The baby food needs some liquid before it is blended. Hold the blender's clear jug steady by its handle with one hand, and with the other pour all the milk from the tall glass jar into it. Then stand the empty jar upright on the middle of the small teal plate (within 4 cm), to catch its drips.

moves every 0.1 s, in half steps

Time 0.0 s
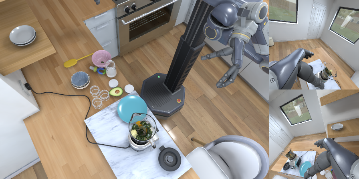C564 R472647444540557428412502452096t515488623i521606624m504606625r487607622l472604602e477691521 L572640339427564477466495594096t515512623i521394624m504394625r487393622l472396602e655660363

R502500503 L502498503t500499500i500501500m500501500r500501500
R498516501500498500500 L498506494500504500500t500491501i500509501m500509500r500509500l500507504
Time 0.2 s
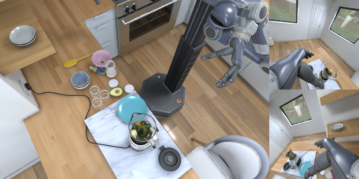C564 R471647444540557428412502452096t515488623i521606624m504606625r487607622l472604602e477691521 L572640339427564477466495594096t515511623i521396625m504395625r487394622l472396602e655660363

R492540503500496500500 L493520478499508498500t500488501i500513501m500512500r500512500l500509505
R484566501500492500500 L484532462498514497500t500485501i500513501m500512500r500512500l501509504
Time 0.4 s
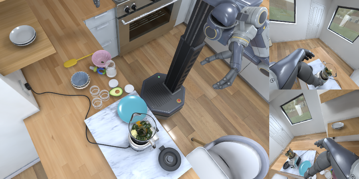C564 R470653445542557429413502450096t515488623i521606624m504606625r487607622l472604602e479695521 L570643335427565480470496595082t515502624i521406625m504404625r487403622l472403606e654663362

R480586499498490501500 L479542451499518496500t500487500i500512500m500512500r500512500l501510504
R477598499498488501500 L476548444498520494500t500488500i500511500m500512500r500512500l500508502
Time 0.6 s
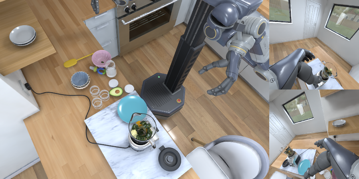C564 R468663444545557431415501447096t515488623i521606624m504606625r487607622l472604602e483704520 L568648330426566485477497597066t515493624i521413626m504411625r488411622l473409608e653669361

R478600500500488500500 L474550440498520494500t500494500i500510500m500512500r500512500l500509501e489554495
R478602503501490502500 L474550440497522495500t500495500i500504500m500505500r500505500e486546497
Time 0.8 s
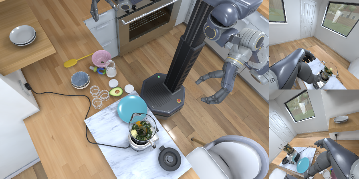C564 R466671444547556432417502444096t515488623i521606624m504606625r487607622l472604602e489712520 L565652324427567489483497599057t515489624i521418626m504417625r488417622l472414609e652675360

R478602503501490502500 L475550442497522495500t500496500i500503500m500504500r500504500l500505500
R478600503500488500500 L475550442497522495500
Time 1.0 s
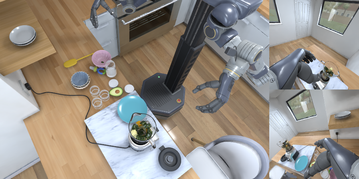C564 R463686444551557435420501439096t515488623i521606624m504606625r487607622l472604602e494719520 L562660316428569496494499600052t515486624i521420626m504420625r488420622l472417609e650680360

R477600501500488500500e543538500 L474550440498522494500t500499500i500502500m500501500r500502500
R476600500501488502500e539532500 L474550440498520494500t500493499i500505499m500503499l500501500
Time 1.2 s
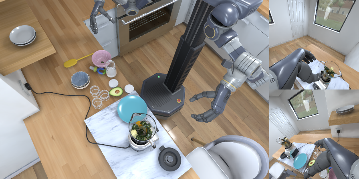C564 R460697444554557437423501436096t515488623i521606624m504606625r487607622l472604602e499723520 L559665310430571502503499600050t515486624i521422626m504421625r488421622l472419609e647684359

R476600500499490503500e533528495 L474550440498520497500t500497500i500502500m500501500
R477602501498490501500e527522494 L474550440498522497500t500501500i500499500
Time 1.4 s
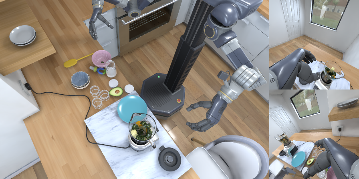C564 R457708444556557439426501433096t515488623i521606624m504606625r487607622l472604602e503726519 L556671303431572508511500599045t515482624i521424625m504422625r488421622l472419609e644687358

R478602503500488500500 L474550440497522495500t500503500
R478600503501488502500 L472550441497520495500t500502500
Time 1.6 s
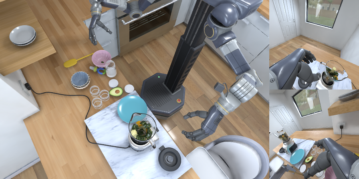C564 R455717444558556441429501430096t515488623i521606624m504606625r487607622l472604602e506728518 L553675298433573512517500598048t515484624i521422625m504422625r488421622l472419609e641689356

R477600501501490502500 L472550441498520494500
R476600500501490502500 L472548441498522494500
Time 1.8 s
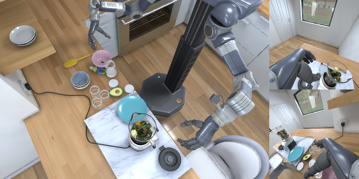C564 R452731444561557445432501426096t515488623i521606624m504606625r487607622l472604602e506729517 L549683289436575518527500596048t515485624i521422625m504422625r488421622l472419609e636689354

R477600499499488503500 L472548441497522495500e453488477
R477598501499488503500 L473548443497520495500
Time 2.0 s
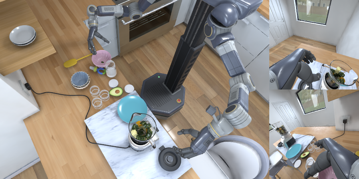C564 R450742443563557448436500423096t515488623i521606624m504606625r487607622l472604602e505728516 L546688283440576523535500593048t515485624i521422625m504422625r488421622l472419609e630688351

R479596502500490500500 L477544448497518495500
R482584502500492500500 L480536456497516495500
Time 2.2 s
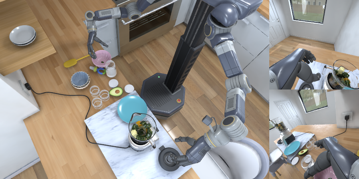C564 R448752443566557450439501421096t515488623i521606624m504606625r487607622l472604602e503727514 L544693277443578527542500591048t515485624i521422625m504422625r488421622l472419609e624686349

R484566501499494503500 L486528466498512497500
R489540502499496503500 L492516481499508498500
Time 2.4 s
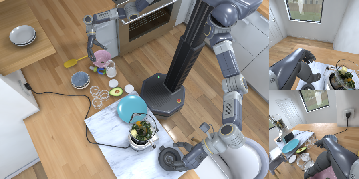C564 R446759443566557451441500419096t515488623i521606624m504606625r487607622l472604602e500725512 L542696273445578529546500589048t515485624i521422625m504422625r488421622l472419609e619684347

L498506494
R503500505
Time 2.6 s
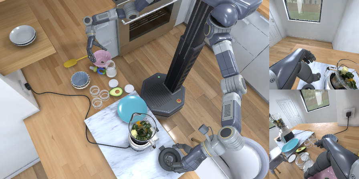C564 R445760443566557452441500419096t515488623i521606624m504606625r487607622l472604602e499724512 L542697273445578529547500588048t515485624i521422625m504422625r488421622l472419609e617683346

hold
hold
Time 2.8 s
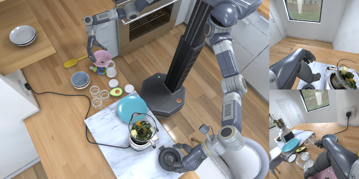C564 R446760444566557452441500419096t515488623i521606624m504606625r487607622l472604602e499725512 L542697273445578529547500588048t515485624i521422625m504422625r488421622l472419609e617683346

hold
hold
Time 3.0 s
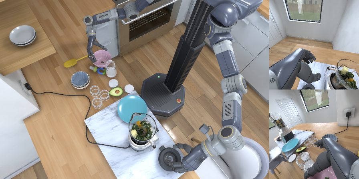C564 R446760444566557452441500419096t515488623i521606624m504606625r487607622l472604602e499725512 L542697273445578529547500588048t515485624i521422625m504422625r488421622l472419609e617683347

R499498503 L502498506
R499498503
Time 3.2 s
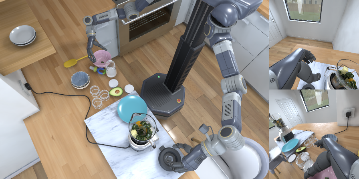C564 R445760443566557452441500419096t515488623i521606624m504606625r487607622l472604602e499725512 L542697273445578529547500589048t515485624i521422625m504422625r488421622l472419609e617683347

R501498504
L501496504
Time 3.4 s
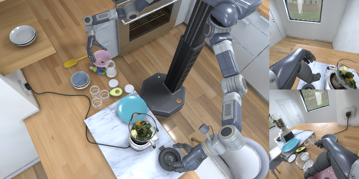C564 R445760444566557452441500419096t515488623i521606624m504606625r487607622l472604602e499724512 L542697273445578529546500589048t515485624i521422625m504422625r488421622l472419609e618683347

hold
R504504499 L496502505
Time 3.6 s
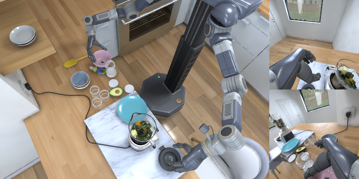C564 R445760444566557452441500419096t515488623i521606624m504606625r487607622l472604602e499724512 L542697273445578529546500589048t515485624i521422625m504422625r488421622l472419609e617683347

R516520492 L486524512
R531538481 L472546519499502498500
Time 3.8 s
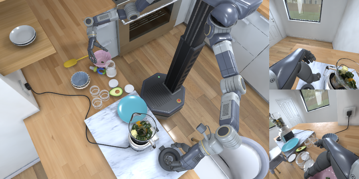C564 R448763442566557452441500419096t515488623i521606624m504606625r487607622l472604602e500725512 L540701275445579529547500588048t515485624i521422625m504422625r488421622l472419609e617685347

R540550473 L464558522
R545552470502500499500e524518493 L461562524e490534510
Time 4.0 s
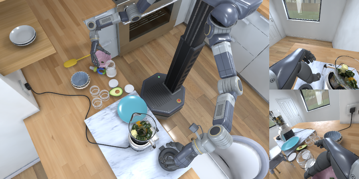C564 R451767440566557452441500419096t515488623i521606624m504606625r487607622l472604602e503728510 L537705276446579529547500588048t515485624i521422625m504422625r488421622l472419609e616689348

R546548471 L461562524
R544540472t500505501i500496501m500495500r500495500l500497502 L462554523t500495500i500505500m500505500r500505500l500505500
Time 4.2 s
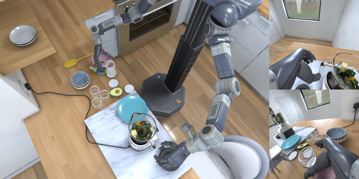C564 R457774435567557452441501419096t515488623i521605624m504606625r487606622l472604602e506730510 L531714279446579529547500588048t515485624i521422625m504422625r488421622l472419609e615693349

R541534475 L467548522
R533526480t500505501i500493501m500495500r500495500l500497502 L475540520t500495500i500505500m500505500r500505500l500505500
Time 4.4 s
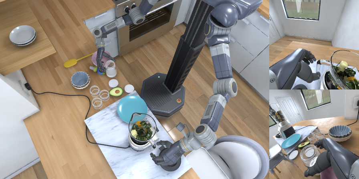C564 R461777432567557452441501419094t515493624i521601625m504602625r488602622l472602604e509732509 L528720281446579529547500588040t515481624i521426625m504426625r488425622l472424609e614696350

R520514491t500506500i500494500m500495500r500495500l500496502 L485520513t500496500i500505500m500505500r500505500l500505500
Rt500506500i500495500m500495500r500495500 Lt500496500i500505500m500505500r500505500l500505500
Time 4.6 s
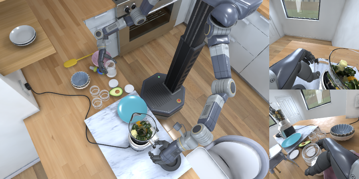C564 R463779431567557452441501419086t515496624i521596626m504599625r488599622l472599605e511733508 L526721282446579529547500588035t515479624i521429625m504429625r488428622l472427609e613698351

Rt500505500i500496500m500495500r500495500l500497501 Li500505500m500505500r500505500l500505500
R499498503t500505500i500495500m500495500r500495500 L502498503t500496500i500505500m500505500r500505500l500505500
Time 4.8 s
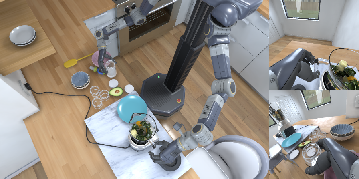C564 R463779431566557452441501419080t515499624i521594626m504596625r488596622l472597606e511733509 L526721282446579529547500588030t515477624i521432625m504432625r488431622l472430609e613698351

Rt500506500m500495500r500495500l501500500 L502498503t500496500i500505500m500505500r500505500l500505500
Rt500505500i500496500m500495500r500495500l501494503 Lt500496500i500505500m500505500r500505500l500505500
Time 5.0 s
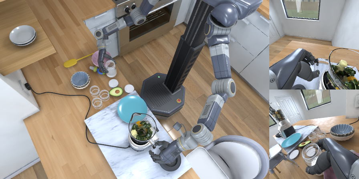C564 R463779431567557452441501419074t515503624i521591625m504592625r488592622l472598606e511733508 L526721282446579529547500588024t515474624i521435625m504435625r488435622l472433609e613698351

Rt500505500i500495500m500495500r500495500l500485504 Lt500496500i500505500m500505500r500505500l500505500
Rt499500500m500495500r500495500l500497501 Lt500496500i500505500m500505500r500505500l500505500
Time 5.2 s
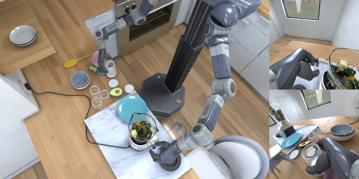C564 R463779431566557452441501419072t515503624i521590625m504591625r488590622l472587609e511733508 L526721281446579529547500588019t515472624i521439626m504439625r488438622l472436609e613698351

Rt500504500i500499500m500499500r500496500l500498501 L502496503t500496500i500506500m500505500r500505500l500505500
Rt500512501i500496501m500499500r500499500l500501500 Lt499500500i500506500m500505500r500505500l500505500
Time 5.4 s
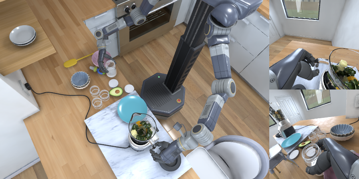C564 R463779431567557452441501419072t515502624i521589625m504590625r488588622l472590609e511733508 L526721281446579529547500588015t515471625i521442626m504442626r488441622l472439609e613698351

Rt501520500i500493501m500497500r500499500 L502496503i500506500m500505500r500505500l501505500
Rt501521499i500492500 Li500501500m500505500r500505500l501505500
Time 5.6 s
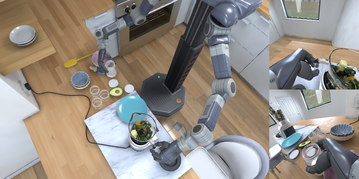C564 R463779431567557452441501419071t515504625i521589626m504590625r488589622l472588609e511733508 L526721281446579529547500588014t515472625i521442626m504444626r488443622l472442609e613698351

Rt500519499m500495500 Li500500499m500506500r500506500l500505500
Rt500518499r500497500 Lt501492498i500506498m500501499r500506500l500506500
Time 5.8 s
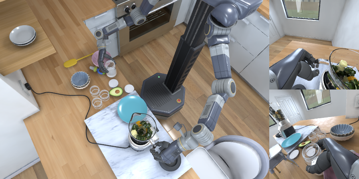C564 R463779431566557452441501419070t516505625i521589626m504591625r487589622l472588609e511733508 L526721281446579529547500588013t515473625i521443626m504447626r488447622l472445609e613698351

R501482502t500527497i499486500m500492499r500496500 Lt501486496i499509497m500500498l500504500
R501456502t501532496i499484500m500491499r500495500 Lt501485496i499509497m500501498
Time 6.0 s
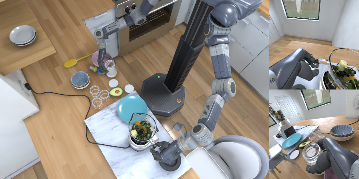C564 R463776431567557452441501419069t515506624i521589625m503591625r487589622l472588609e511733509 L526721281446579529547500588011t515471624i521444626m504446625r488450622l472449609e613698351

R502428499t502533495i499482499m501489499l500498500
R504408495498502501500r501495500 Lt502487497i500509497
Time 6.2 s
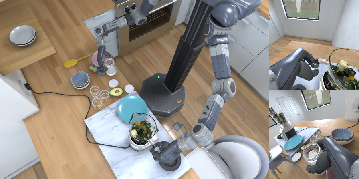C564 R463768431566557452441501419068t515506624i521589625m503591625r487589622l472586609e513733510 L526721281446579529547500588010t514470624i521444626m504446625r488451622l472449609e613698351

R508402480499504503500
R512406458499508503500t502533495
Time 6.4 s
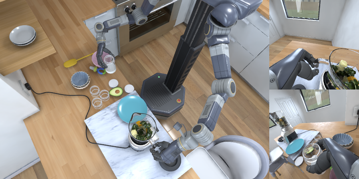C564 R463760429565558451440500420068t515506624i521589625m504591625r487589622l472586609e514734510 L526721281446579529547500588010t515470624i522443626m504446625r488451622l472449609e613698351

R516420438498510501500e496498493
R520434426498514501500e492498488
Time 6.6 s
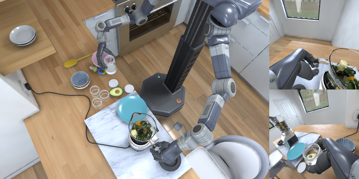C564 R465751422563558448437499423068t515506624i521589625m504591625r487589622l472586609e514734509 L526721281446579529547500588010t515470624i522443626m504446625r488451622l472449609e613698351

R520442419498516504500
R522446415498516504500
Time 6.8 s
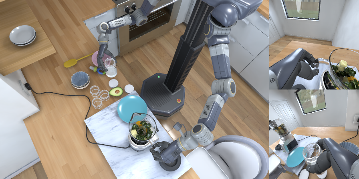C564 R467745412559559445432498426068t515506624i521589625m504591625r487589622l472586609e513734508 L526721281446579529547500588010t515470624i522443626m504446625r488451622l472449609e613698351

R521448413498516504500
R521450413498516504500
